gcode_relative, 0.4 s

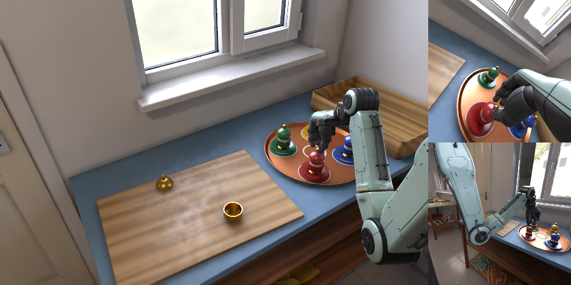R 504 -213 891, 0 0 -100, 93 -37 0, 17, tips 20 37 149, 31 72 150, 8 75 150, -14 49 74. Base. Camera -27 502 1543, 69 -41 -60, -54 -84 -4

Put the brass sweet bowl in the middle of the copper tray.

G91 G1 X-1.7 Y71.7 Z8.5 A-0.3 B0.2 C6.5 S50.5
M100 (thumb) -0.2 -13.6 0.0
M100 (index) 0.2 13.8 -0.1
M100 (middle) 0.0 13.0 -0.1
M100 (ring) 0.0 0.0 2.0
